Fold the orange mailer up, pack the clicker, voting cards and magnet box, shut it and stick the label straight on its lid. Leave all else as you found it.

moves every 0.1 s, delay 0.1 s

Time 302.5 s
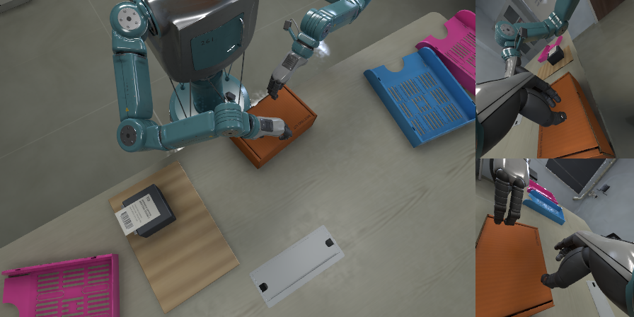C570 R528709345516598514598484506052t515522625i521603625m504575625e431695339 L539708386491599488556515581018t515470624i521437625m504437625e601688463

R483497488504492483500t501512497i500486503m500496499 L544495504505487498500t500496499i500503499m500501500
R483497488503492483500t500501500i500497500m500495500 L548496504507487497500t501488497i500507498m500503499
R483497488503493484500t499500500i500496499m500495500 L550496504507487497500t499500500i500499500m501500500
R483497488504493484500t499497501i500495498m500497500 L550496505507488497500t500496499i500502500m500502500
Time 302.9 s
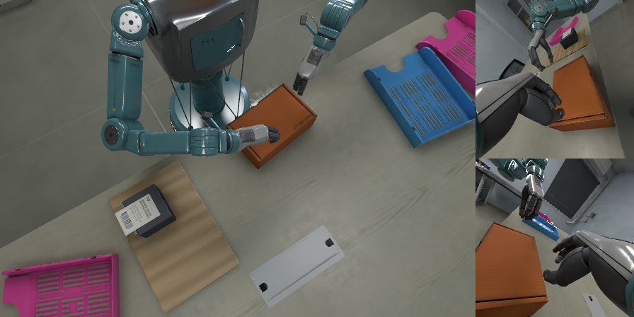C570 R521707340537590522590459515041t515526624i521596626m504570625e419701342 L559706388496600495539506592005t516462622i521444624m504440624e604683473

R484497488504492483500i500491499 L550496504507488497500t499507502i500494502m500498501
R484498487503492483500i500490499 L550496504506487496500e503486511
R484497488503492484500i500488500 L546496504506488496500
R484497488503492484500i500487500 L529498503504492498500m500499500
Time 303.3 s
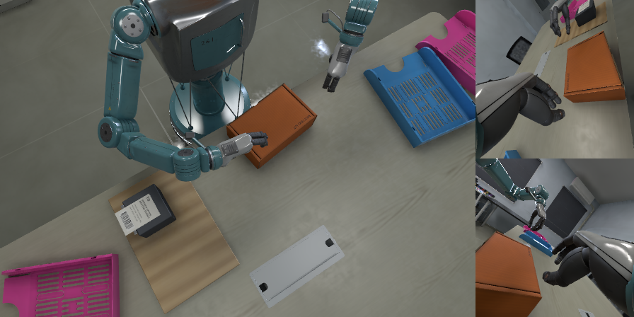C570 R515705335555577532575437522035t515525624i521582625m504569625e415707347 L581704391500600504522496598014t515468624i521438625m504438625e605677478

R484498488503491483500i500488500
R484498488503491483500t501504499i500498500m500498500
R485497488504492483500t502516496i500494499m500494499
R485498488504492484500t500499500i500496500m500500501
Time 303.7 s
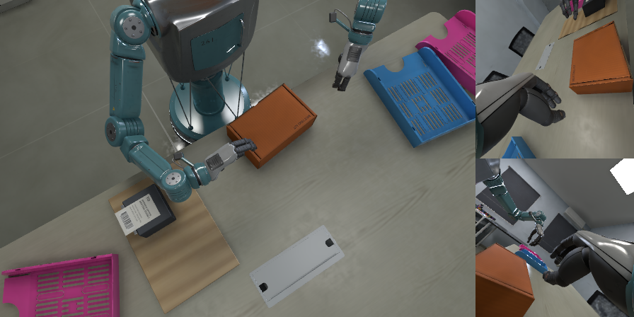C570 R508703330568559544553419526024t516531623i521573625m504566625e419712350 L583704391501600505519495598015t515468624i521438625m504438625e605677478

R486499489503493485500m500502500
R492499493502496490500
R498499498500498497500m500501500
hold
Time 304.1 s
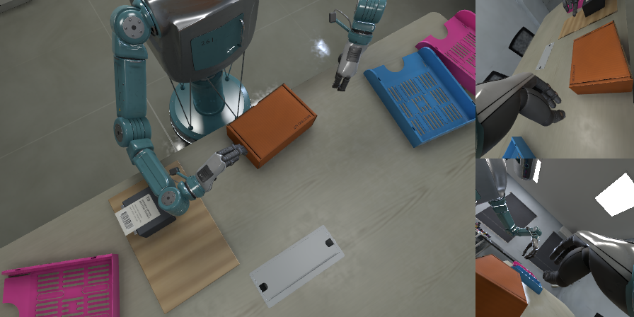C570 R505702327573546550538411527028t515526624i521569625m504568625e423713350 L583704391501600505519495598015t515468624i521438625m504438625e605677478

hold
B501499499
B503493493
B507483482
